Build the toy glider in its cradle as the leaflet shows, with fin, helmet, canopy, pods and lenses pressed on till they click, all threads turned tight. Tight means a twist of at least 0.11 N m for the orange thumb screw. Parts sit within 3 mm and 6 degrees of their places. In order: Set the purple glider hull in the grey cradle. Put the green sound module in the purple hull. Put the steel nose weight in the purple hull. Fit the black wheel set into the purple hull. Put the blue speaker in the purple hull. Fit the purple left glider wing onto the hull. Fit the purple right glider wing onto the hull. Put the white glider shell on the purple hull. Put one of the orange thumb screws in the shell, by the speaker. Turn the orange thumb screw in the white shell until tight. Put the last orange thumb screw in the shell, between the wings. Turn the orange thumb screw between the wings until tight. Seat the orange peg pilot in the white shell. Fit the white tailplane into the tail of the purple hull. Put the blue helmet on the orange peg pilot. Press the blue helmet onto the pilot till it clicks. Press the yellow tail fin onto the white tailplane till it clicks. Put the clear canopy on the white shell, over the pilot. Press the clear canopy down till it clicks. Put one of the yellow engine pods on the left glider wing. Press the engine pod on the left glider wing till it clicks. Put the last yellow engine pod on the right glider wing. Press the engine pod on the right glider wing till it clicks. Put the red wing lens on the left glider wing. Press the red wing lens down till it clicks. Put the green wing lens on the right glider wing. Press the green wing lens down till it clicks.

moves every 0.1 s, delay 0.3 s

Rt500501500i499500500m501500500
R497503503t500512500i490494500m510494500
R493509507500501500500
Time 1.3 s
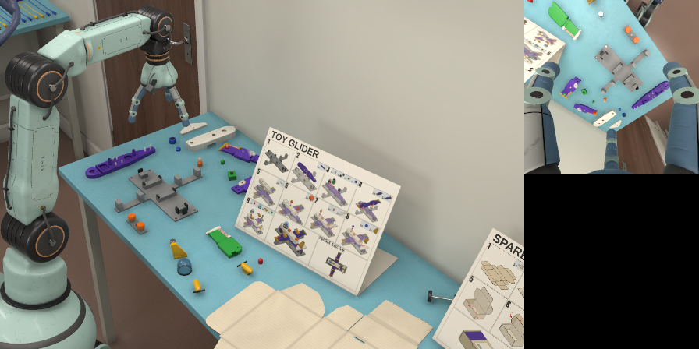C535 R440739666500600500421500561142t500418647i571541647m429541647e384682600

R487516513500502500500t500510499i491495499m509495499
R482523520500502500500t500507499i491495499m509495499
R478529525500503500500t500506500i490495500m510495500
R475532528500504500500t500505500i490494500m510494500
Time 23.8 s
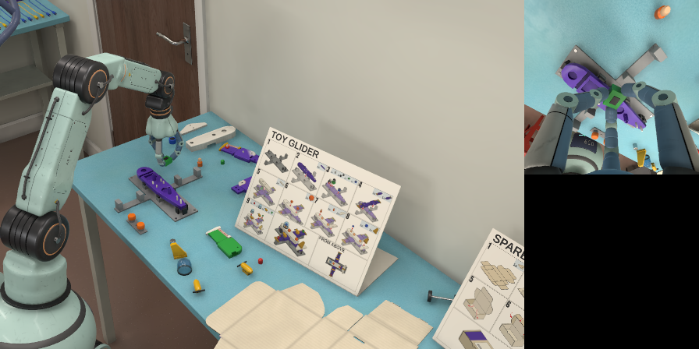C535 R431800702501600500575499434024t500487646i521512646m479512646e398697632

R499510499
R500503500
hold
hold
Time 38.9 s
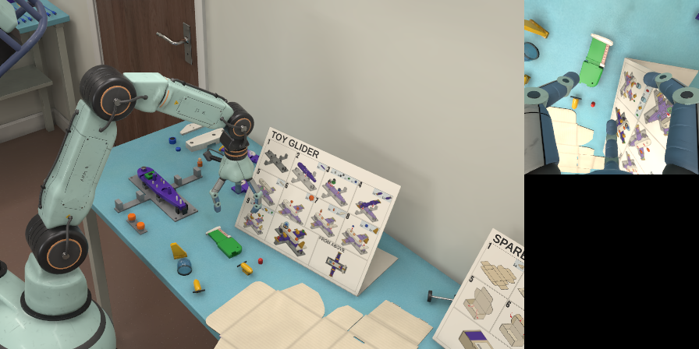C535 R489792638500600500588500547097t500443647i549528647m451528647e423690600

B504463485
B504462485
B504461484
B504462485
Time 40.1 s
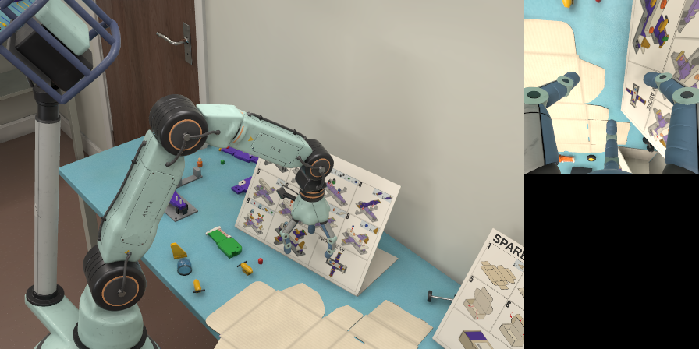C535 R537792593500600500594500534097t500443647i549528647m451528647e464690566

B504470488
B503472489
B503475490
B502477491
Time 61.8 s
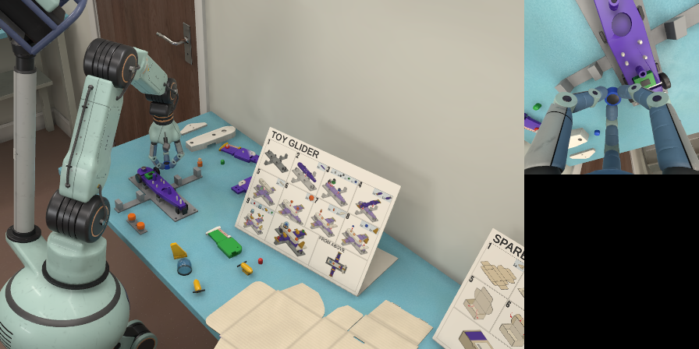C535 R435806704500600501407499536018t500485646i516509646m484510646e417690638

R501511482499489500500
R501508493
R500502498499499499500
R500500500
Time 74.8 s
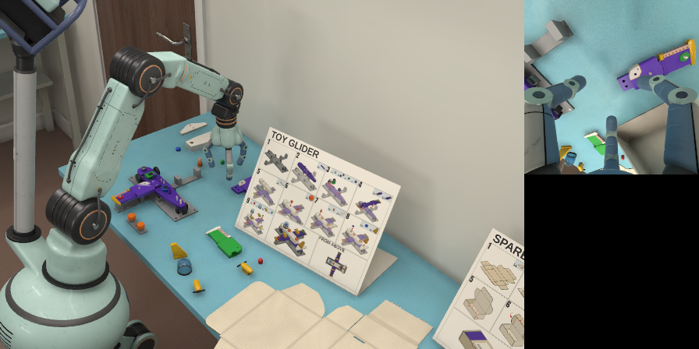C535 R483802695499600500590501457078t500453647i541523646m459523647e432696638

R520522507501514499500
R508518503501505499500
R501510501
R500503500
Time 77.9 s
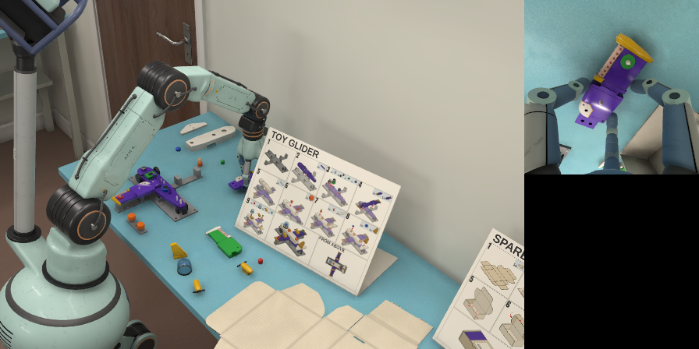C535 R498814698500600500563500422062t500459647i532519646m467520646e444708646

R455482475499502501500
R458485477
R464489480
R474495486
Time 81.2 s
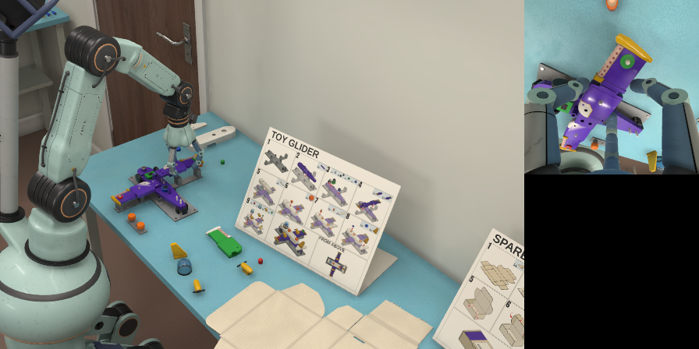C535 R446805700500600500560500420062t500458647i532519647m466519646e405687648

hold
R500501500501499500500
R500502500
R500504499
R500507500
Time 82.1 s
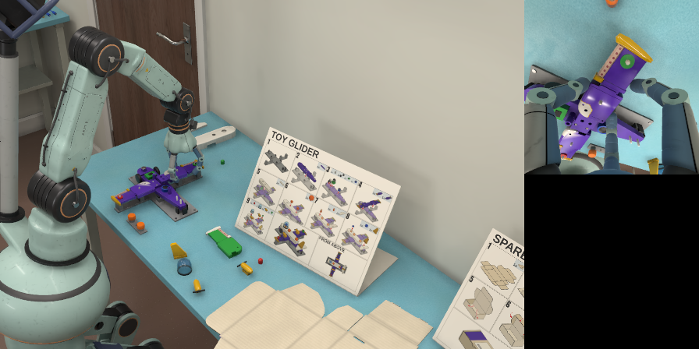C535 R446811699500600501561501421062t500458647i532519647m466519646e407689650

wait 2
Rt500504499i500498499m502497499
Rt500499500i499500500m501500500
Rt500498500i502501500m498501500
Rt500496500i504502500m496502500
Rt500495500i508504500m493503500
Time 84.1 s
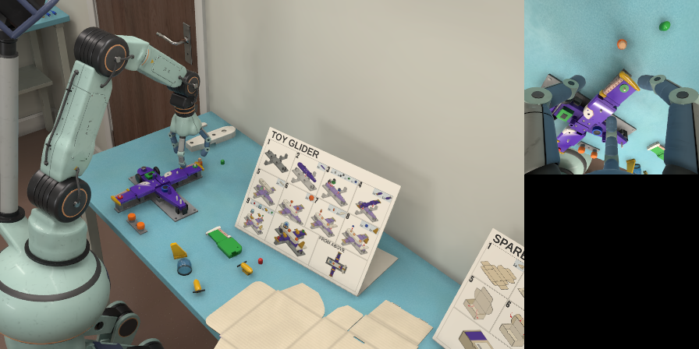C535 R450803711500600500575500433080t500452647i542524646m459524646e409692656

R515501555501476500500
R516500555501477500500
R515504553501478500500
R513511546501480499500
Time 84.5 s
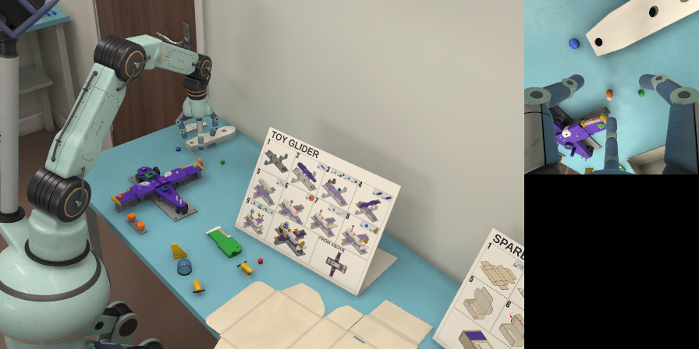C535 R458803739500600499595500469084t500450647i543525646m457525646e417705672

R510515533501486499500
R506516518501493500500
R503513507501497500500
R501506502
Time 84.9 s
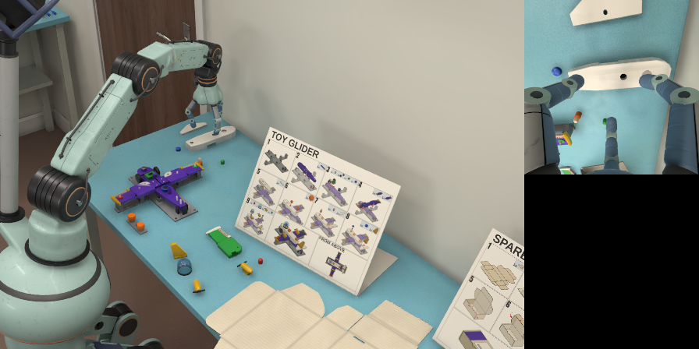C535 R463804759499600499600501499084t500450647i543525646m457525646e422725689

hold
hold
hold
R500506500
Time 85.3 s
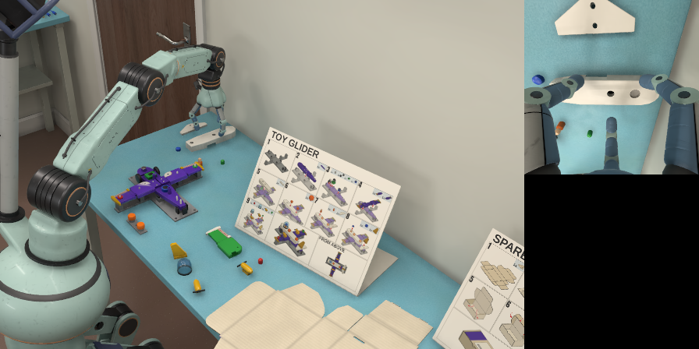C535 R466811766499600499600501509084t500450647i543525646m457525646e423733693

R499512501
R500515501
R500513500
R500508499
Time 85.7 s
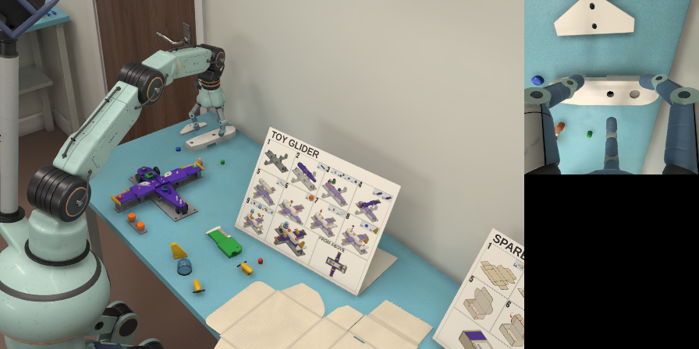C535 R466811766500600500600500509084t500450647i543525646m457525646e423733693

hold
hold
Rt500506500i495497500m505497500
Rt500512500i489494500m511494500
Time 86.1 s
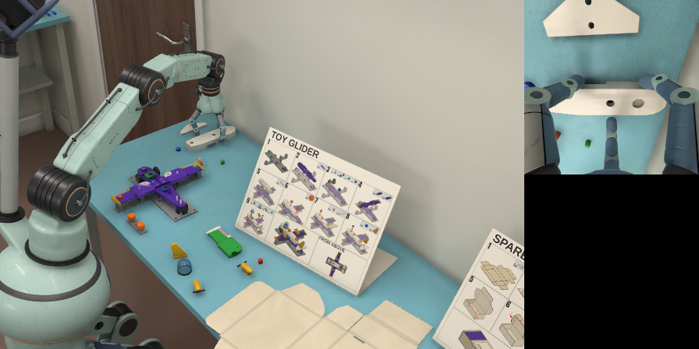C535 R465816767500600500600500509084t500450647i543525646m457525646e424735693

Rt500512500
Rt500503500i497498500m503498500
Rt500503499i494497499m507496499
Rt500504499i493497499m509494498
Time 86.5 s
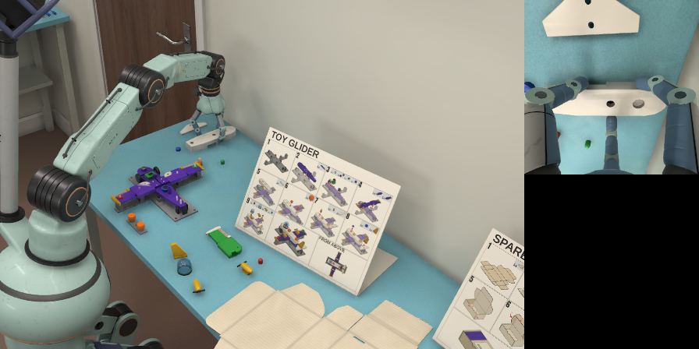C535 R465817767500600500600500509073t500456647i539523647m461522646e424735693

Rt500507498i491496498m511493497
Rt500507499i492498499m511493498
hold
Ri493500499
hold
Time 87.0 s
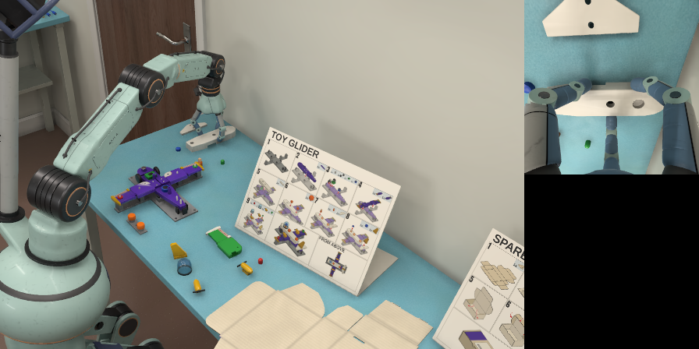C535 R465817767500600500600500509063t500461646i534518646m464521646e424735693

R500499500i493501499
R498491497500497500500
R496483492500492500500
R491477479500480500500
R485474466500467500500
R480474456500457500500i493501499m511492498
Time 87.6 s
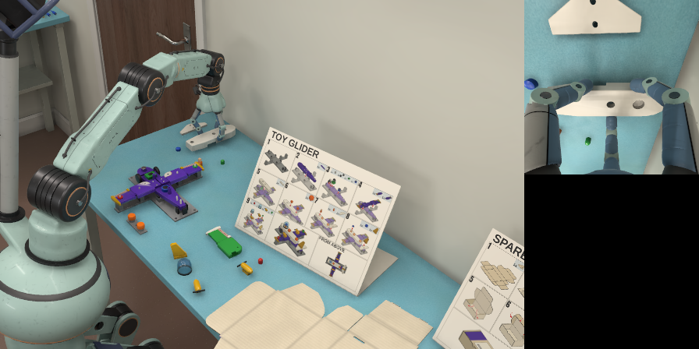C535 R465815766500600500599500511062t500463646i533518646m463521647e423733693

R478476451500451500500
R477478449499449500500
R476479449499449501500i494496499m512494498
R477481451499451501500
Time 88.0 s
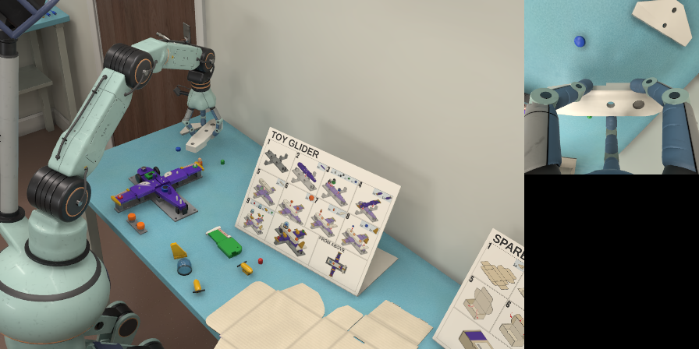C535 R458804750501600501579499561062t500463646i532519646m463521647e419714681

R480484456499456500500
R485491468498468500500
R491498480498480501500i493500499
R496501491499490501500
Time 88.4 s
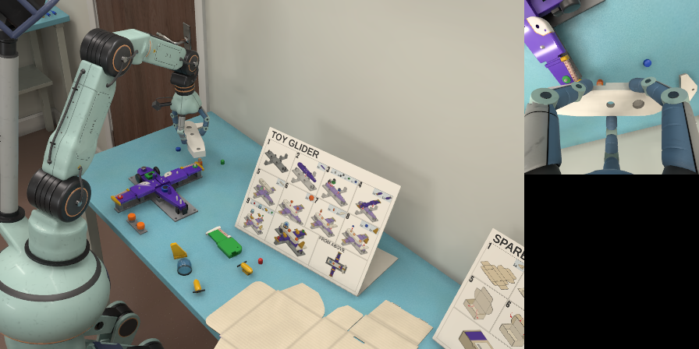C535 R449796731500600501524499597061t500463646i532517646m463521647e410695663

hold
Ri493501499m510492498
hold
B499500500
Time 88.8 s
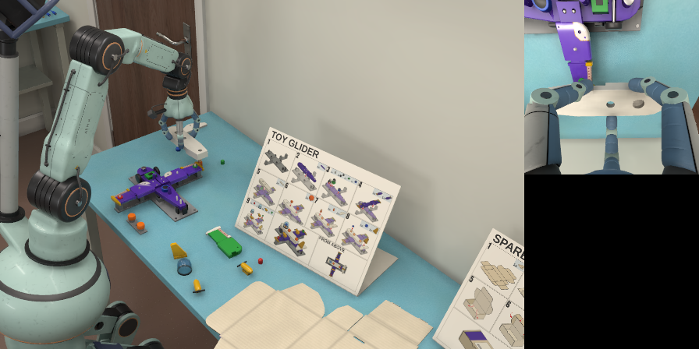C535 R444794721500600500490500599061t500463646i532516646m463521647e406690655

B491498500
B478494500
B463490501
B452488501
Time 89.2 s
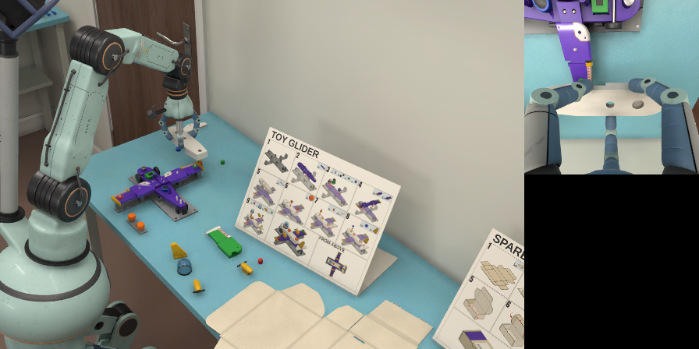C535 R444794721500600500490500599061t500463646i531516646m462520647e406690655

B448487501
B450488500
Ri494502498m511493497 B458489500
B471492501
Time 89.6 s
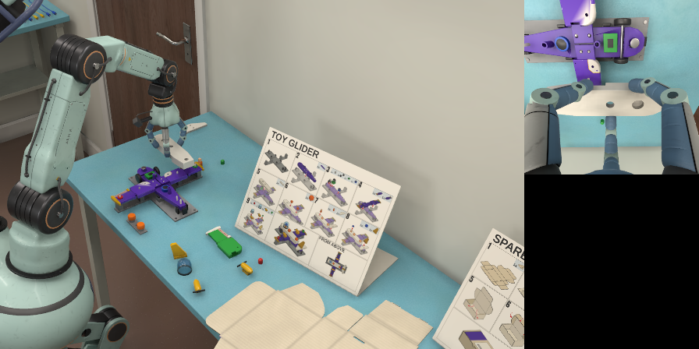C535 R433794707500600500489500599061t500463646i531517646m462520647e397690644

B486497501
Ri495498499m512494498
hold
hold
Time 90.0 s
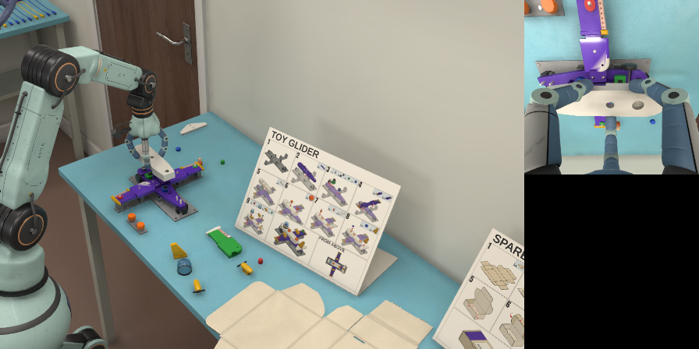C535 R422794693500600500489500599061t500463646i531517646m462520647e385690628

hold
hold
hold
R501508500
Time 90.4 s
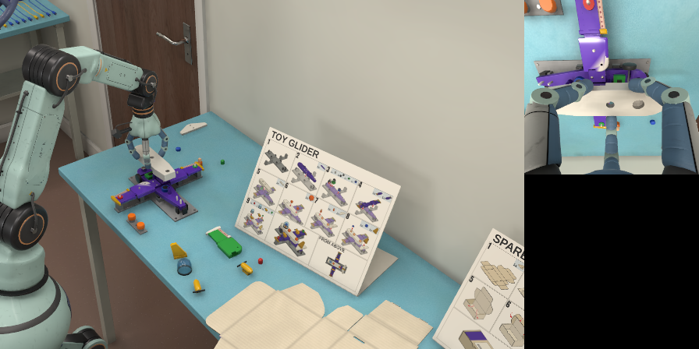C535 R422794694500600500489500599061t500463646i532516646m463521647e384690628

R502516499i493500499
R502518499
R502515499
R501509499
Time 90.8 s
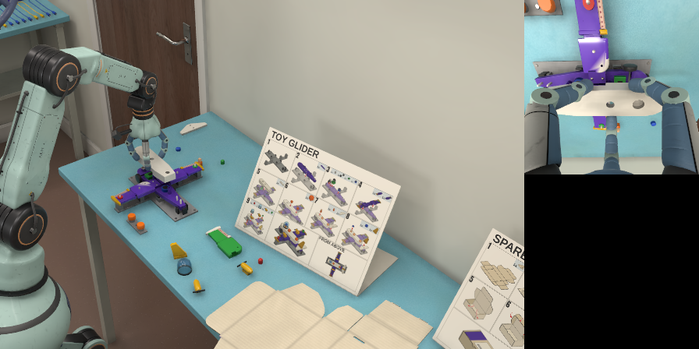C535 R422796694500600500489500599061t500463646i532516646m463521647e385691629

hold
Ri493501499m510492498
hold
hold
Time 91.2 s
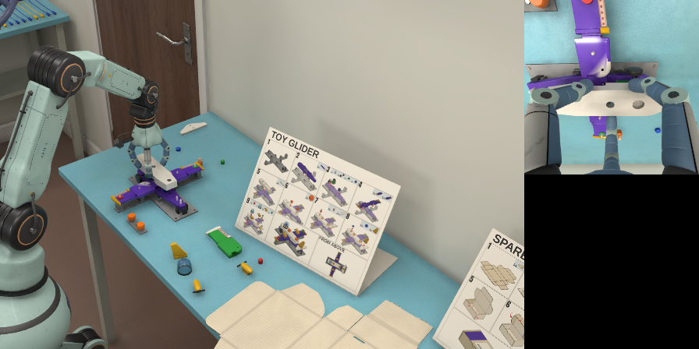C535 R423802693500600500489500599061t500463646i532516646m463521647e386692631

R499501500501501498500
R498501500502501496500i495498499m512495497
R498503500501500497500
R499507500
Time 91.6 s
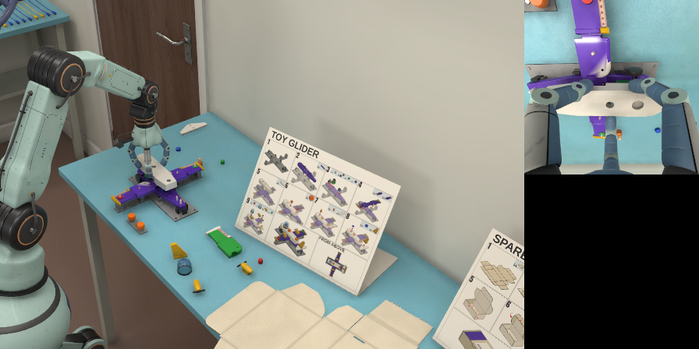C535 R423802693500600500490500599061t500463646i531517646m462520647e386692631

R500509500
R501508500i494501499m510493498
R500507500
R500507500
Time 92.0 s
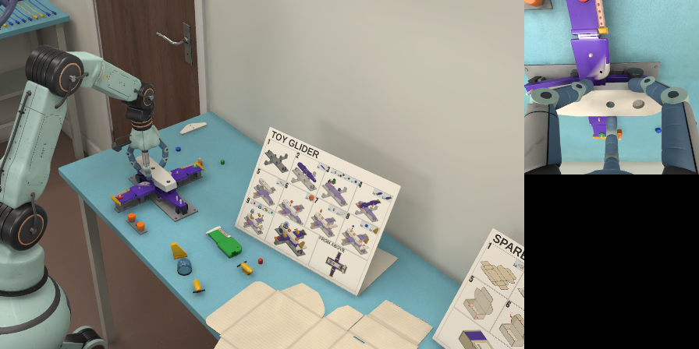C535 R423804693504600501490499599060t500463646i532515646m463521647e385692631

hold
hold
hold
R500502500
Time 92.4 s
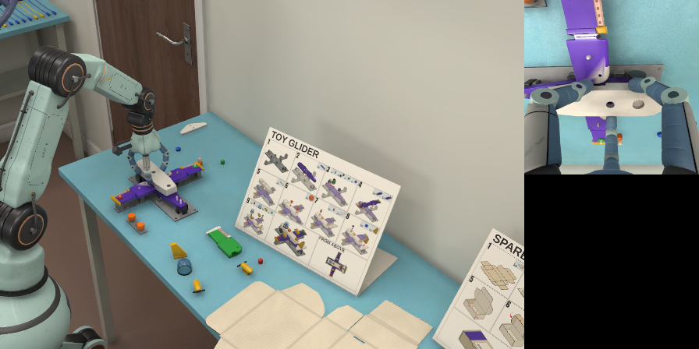C535 R423807694504600501490499599061t500463646i532516646m463521647e386693632

R500504500t500503499i495501499m508494498
Rt500501500i498500500m503498500
Rt500499500i501501500m499501500
Rt500497500i503502500m498502500
Rt500495500i505503500m496502500
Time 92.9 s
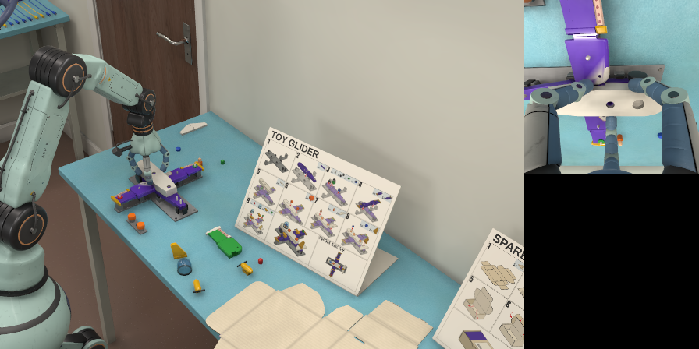C535 R423808694504600501490499599061t500463646i532516646m463521647e387693633

Rt500489500i510507500m493504499
Rt500492500m495503499
Rt500495500i505505501m500501500
R500499500m502499500
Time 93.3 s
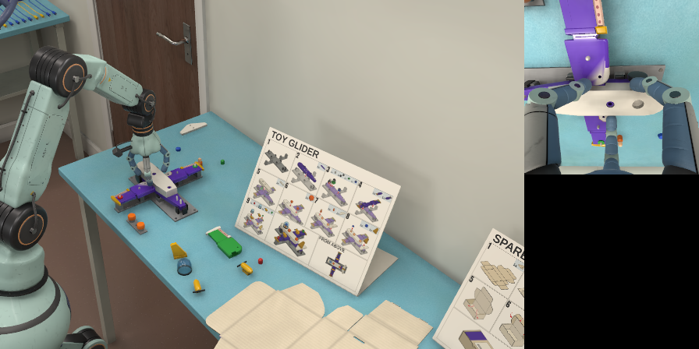C535 R423808693504600501490499599065t500461646i533517646m460523647e387693633

R500493500
R499487497500498500500
R496487485500488500500
R493490471499477500500
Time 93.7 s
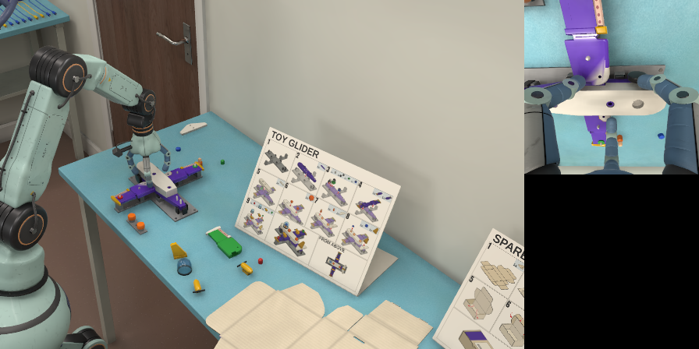C535 R423808693504600501490499599081t500452646i542524647m457525647e387693633

R491495460498469501500
R490500455498466502500t500506500i495497500m505497500
R492502463498472502500t500512500i490494500m511494500
R494502476499480501500t500512500i489494500
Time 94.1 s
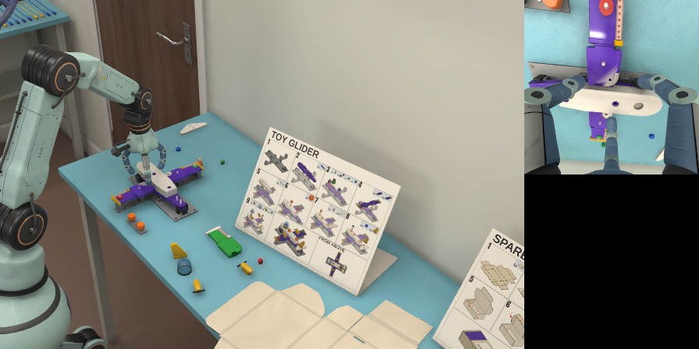C535 R421803687504600502472499596081t500452646i542524647m457524646e383689626

R496502482499485501500t500512500i489494500m510494500
R496501482499486501500t500512500i489494500m510494500
R496502482499486501500t500507500i491495500m510494500
R496502484499487500500t500505500m504498500
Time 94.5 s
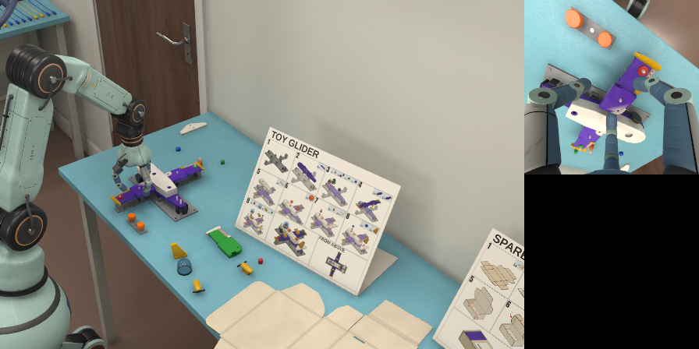C535 R417804671501600501436500577062t500462647i534519647m466520647e379685617

R497503486499489500500t500503500m504498500
R497504486500489500500t500504499i495497498m504498499
R497504487500490500500t500501500i499499500m502499500
R498504488500491500500
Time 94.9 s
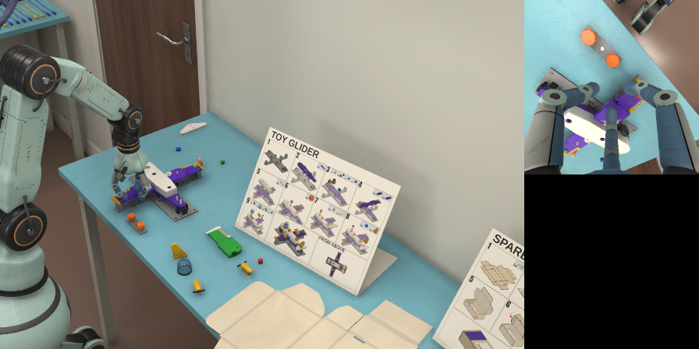C535 R415804664500600500421500562039t500473647i523513647m476514647e377683613

R498505490500492500500
R498505493500494500500
R499504496499496500500
R500504497499498500500
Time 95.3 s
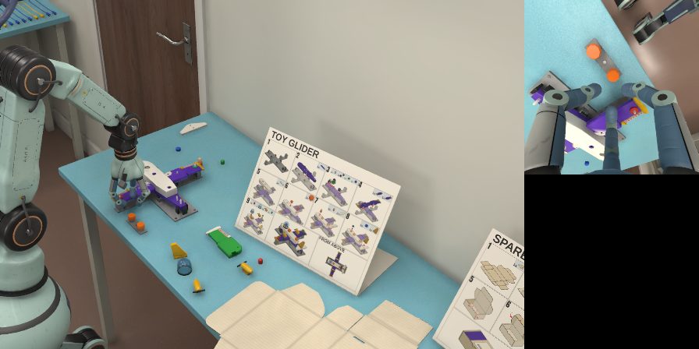C535 R414806658500600500413500549034t500475646i521512647m478513646e375683611

R499505497500498500500
R499505497
R500503498500499500500
hold
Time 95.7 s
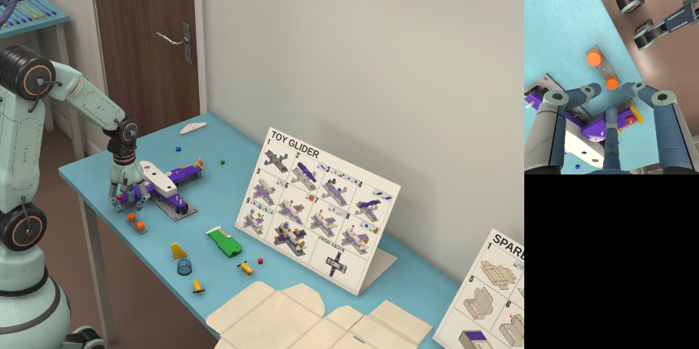C535 R414808656500600500410500543034t500475647i522512647m478513647e375683611

hold
R500506501
R500513501
R500516500
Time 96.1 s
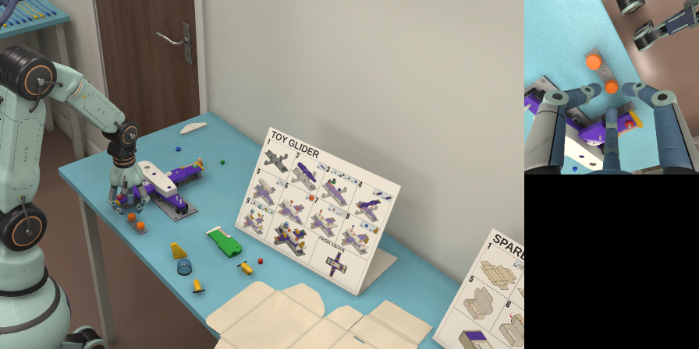C535 R414810655500600500409500541034t500475647i522512647m478513647e376683611

R500514500
R500507500
R500502500
hold
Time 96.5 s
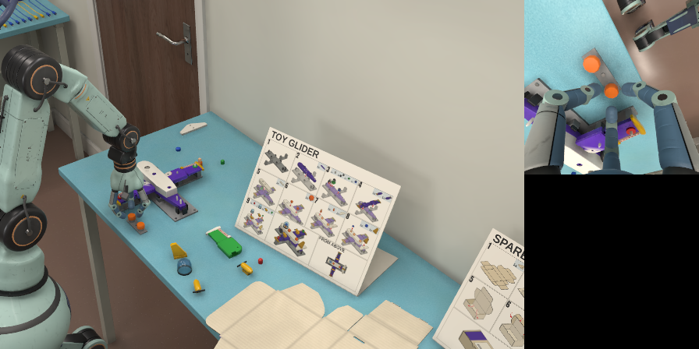C535 R414813655500600500409500541034t500475647i522512647m478513647e378684614

Rt500505500i495497500m504498500
hold
Rt500505500i495497500m504498500
Rt500505500i495497500m504497500
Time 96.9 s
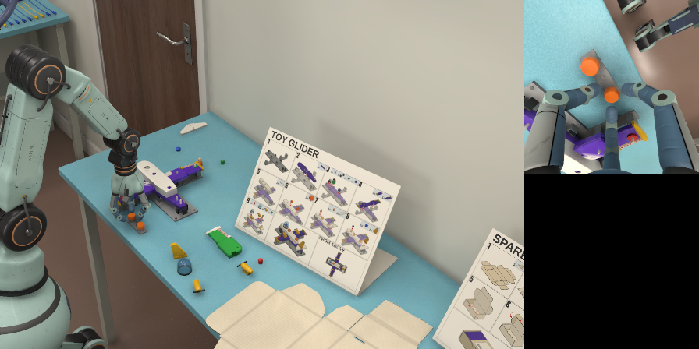C535 R414816655500600500409500541034t500475647i521512647m478513647e380685615

Rt500505500i495497500m504497500
Rt500505500i497499499m504497500
Rt500501500i497499499m501500500
Rt500505497i492495496m506497497
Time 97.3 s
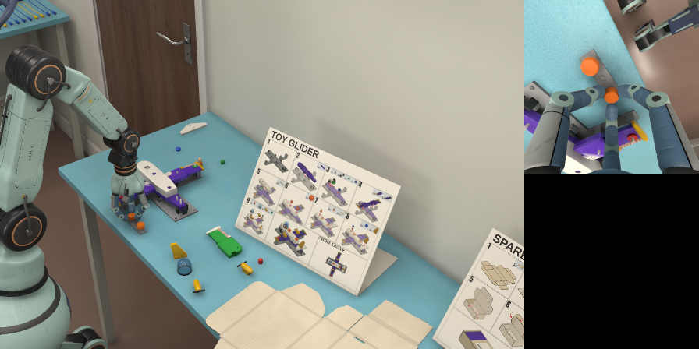C535 R414816655500600500409500541021t500482647i516509647m483510647e380685615

Rt500509495i488492493m511494494
Ri489493494
Rm510495495
Rt500507497
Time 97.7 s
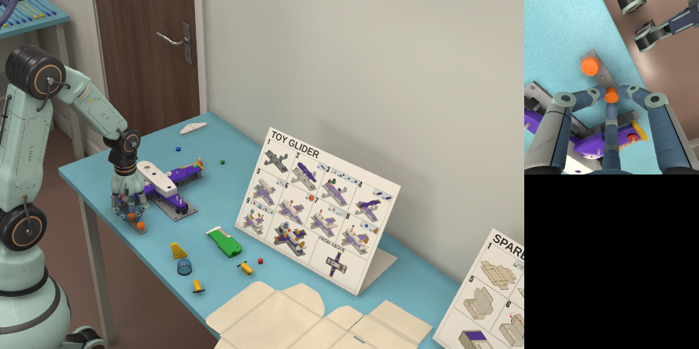C535 R414816655500600500409500541019t500483647i514508647m484509647e380685615

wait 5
R501500501
hold
hold
R500492500
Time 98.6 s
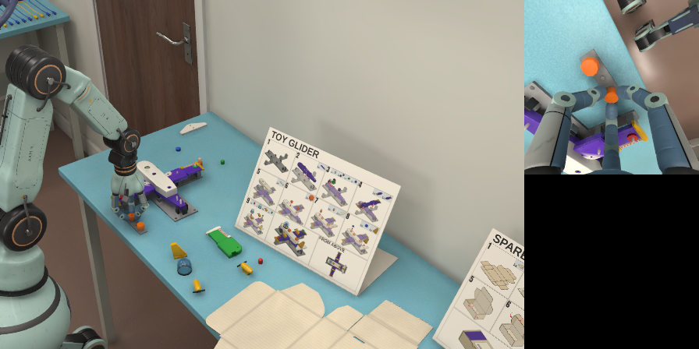C535 R414816655500600500409500541018t500483646i514508647m485509646e380685615

R502483502500498500500t500508496i489492494m509494495
R513479511500487500500
R525480523500475500500
R534482531500467500500t500509496m510495495
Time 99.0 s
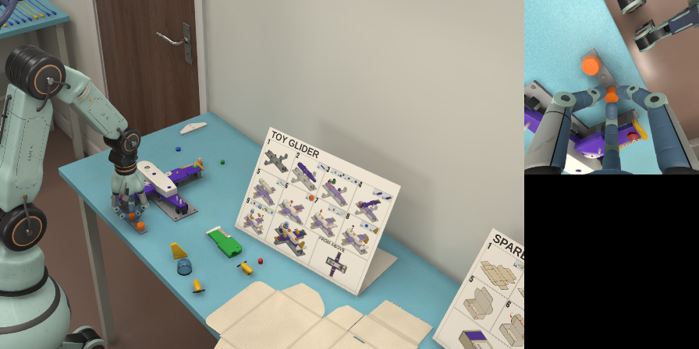C535 R414815655500600500409500541017t500483646i514508647m486508646e379684614

R537483534500463500500t500510495i488491493m511494494
R536486533500463500500t500511495i487491492m512494493
R533489529500467500500
R524495521500476500500m512494494
